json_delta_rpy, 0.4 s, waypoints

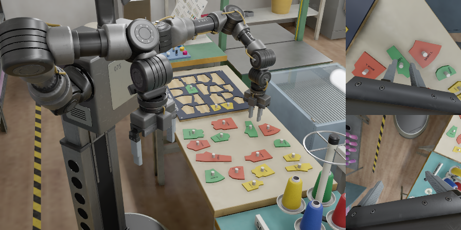R 439 -295 434, 0 0 -100, 13 99 0, 110. L 396 532 59, 0 0 -100, 98 -21 0, 32. Base. Camera 910 -931 1033, -46 71 -54, 84 54 -1

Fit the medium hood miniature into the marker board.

{"right": {"position": {"x": 0.1, "y": -0.2, "z": 0.0}, "rotation": {"roll": 0.1, "pitch": 0.0, "yaw": 0.0}}, "left": {"position": {"x": 141.6, "y": -50.3, "z": -8.6}, "rotation": {"roll": -0.1, "pitch": -0.3, "yaw": 2.1}}}
